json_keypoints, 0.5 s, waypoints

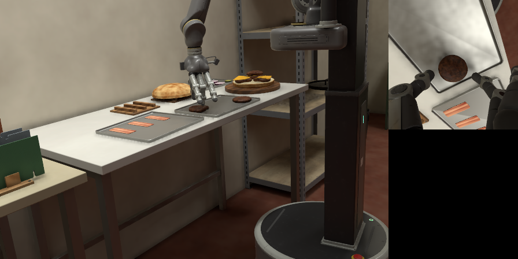R 437 260 911, 0 0 -100, -74 68 0, 88, tips 0 -57 176, 30 125 157, 0 55 178, -30 124 157. Base. Camera -424 1677 1252, 51 -81 -28, -86 -51 -8
{"arm": {"points": [437.0, 260.5, 1030.8, 476.8, 223.4, 910.9, 397.2, 296.6, 910.6], "thumb": [0.0, -56.6, 175.6], "index": [30.3, 124.7, 156.7], "middle": [0.0, 54.8, 178.1], "ring": [-30.3, 124.4, 157.3]}, "base": [0.0, 0.0, 0.000]}

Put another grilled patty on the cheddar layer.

{"arm": {"points": [435.8, 260.5, 997.2, 475.3, 222.7, 877.4, 396.9, 297.6, 877.0], "thumb": [0.0, -57.5, 175.7], "index": [30.3, 125.1, 157.3], "middle": [0.0, 55.6, 178.2], "ring": [-30.3, 124.7, 157.0]}, "base": [0.1, 0.0, 0.000]}
